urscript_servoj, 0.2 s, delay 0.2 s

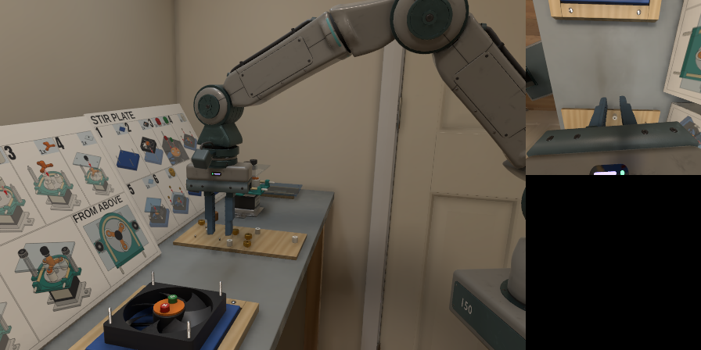R joints 2 38 -22 85 16 61 76, 610 -165 71, 0 0 -100, 97 -25 0, 22. Torso joints 405. Base. Camera 609 585 341, -10 -97 -22, -100 10 2
servoj([0.0403, 0.6597, -0.3855, 1.4761, 0.2711, 1.0624, 1.3324])
rq_move(204)
set_torso([0.405])
set_base([0.000, 0.000, 0.0000])

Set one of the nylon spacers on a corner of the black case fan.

servoj([0.1481, 0.7124, -0.3953, 1.4849, 0.3016, 1.0076, 1.2646])
set_base([0.000, 0.000, 0.0002])
